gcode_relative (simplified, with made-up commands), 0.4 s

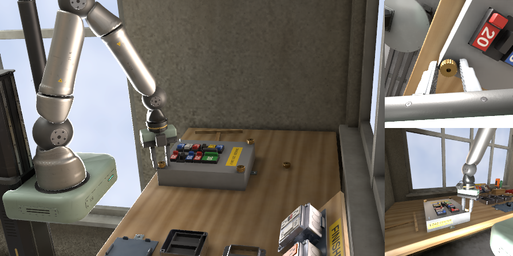R 299 179 76, 0 0 -100, 85 52 0, 33. Camera 779 -1079 703, -26 90 -36, 97 25 -7

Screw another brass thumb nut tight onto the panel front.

G91 G1 X0.3 Y-0.2 Z0.0 A-0.4 B-0.1 C49.2 S33.1
